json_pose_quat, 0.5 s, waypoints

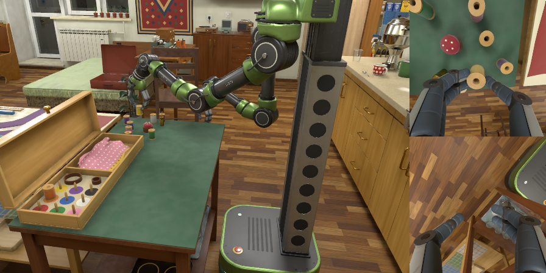R 399 -406 709, 0 0 -100, -67 74 0, 50, tips 0 -34 146, 12 32 147, -12 33 147. L 687 -133 864, 0 0 -100, 98 -20 0, 23, tips 0 19 145, 12 -22 147, -12 -20 147. Base. Camera 172 1264 1371, 12 -90 -42, -99 -14 1
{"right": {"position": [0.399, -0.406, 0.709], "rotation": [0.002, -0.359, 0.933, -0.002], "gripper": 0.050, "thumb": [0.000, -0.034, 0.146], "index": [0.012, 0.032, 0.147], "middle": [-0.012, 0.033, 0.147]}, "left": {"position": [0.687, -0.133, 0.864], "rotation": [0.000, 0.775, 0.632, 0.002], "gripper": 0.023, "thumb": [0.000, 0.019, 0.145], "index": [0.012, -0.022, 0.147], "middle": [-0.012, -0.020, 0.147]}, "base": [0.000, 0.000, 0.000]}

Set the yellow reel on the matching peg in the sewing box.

{"right": {"rotation": [0.001, -0.359, 0.933, -0.003], "index": [0.012, 0.033, 0.147]}, "left": {"position": [0.679, -0.031, 0.882], "rotation": [-0.002, 0.728, 0.685, -0.002], "gripper": 0.008, "thumb": [0.000, 0.009, 0.142], "index": [0.012, -0.013, 0.144], "middle": [-0.012, -0.012, 0.144]}}
